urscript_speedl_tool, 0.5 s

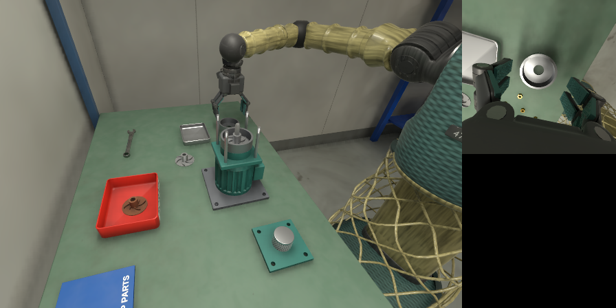R 15 401 778, 0 100 0, 96 -1 29, 98. Camera 1234, 3 61 79, 100 -5 0

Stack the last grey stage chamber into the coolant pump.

speedl(in_tool([-0.001, -0.001, 0.044, 0.00, 0.00, 0.00]), a=5)
rq_move(33)
